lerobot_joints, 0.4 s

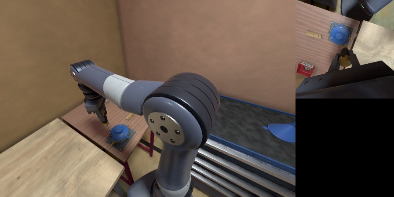R joints -29 13 78 0 89 139, 405 189 234, 1 0 -100, -94 34 -1, 31. Torso joints 476. Base. Camera 19 121 612, 71 -30 -64, -39 -92 0
{"j1.pos": -28.8, "j2.pos": 13.2, "j3.pos": 77.6, "j4.pos": -0.4, "j5.pos": 88.5, "j6.pos": 138.5, "grip.pos": 28, "t1.pos": 475.8, "forward.pos": 0.0, "left.pos": 0.0, "turn_left.pos": 0.0}

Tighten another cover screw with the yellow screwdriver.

{"j1.pos": -29.0, "j2.pos": 13.5, "j3.pos": 76.9, "j4.pos": -0.5, "j5.pos": 89.3, "j6.pos": 90.5, "grip.pos": 19, "t1.pos": 476.0, "forward.pos": 0.0, "left.pos": 0.0, "turn_left.pos": 0.0}
